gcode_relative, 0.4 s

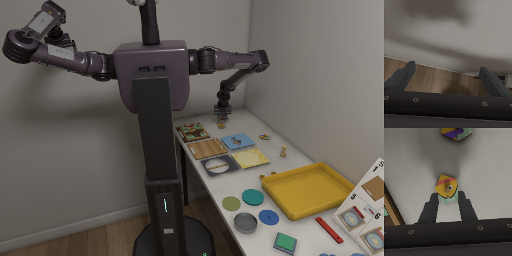R 460 -371 879, 33 -3 -94, -9 -100 0, 33. L 334 481 1378, 54 15 -83, 37 -92 8, 110. Base. Camera -1051 -100 1668, 87 -4 -48, -7 -100 -4

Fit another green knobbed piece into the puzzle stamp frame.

T1 G91 G1 X11.2 Y-0.1 Z-30.2 A-0.5 B-0.1 C0.0 S32.6
T2 G91 G1 X0.6 Y-0.1 Z-0.1
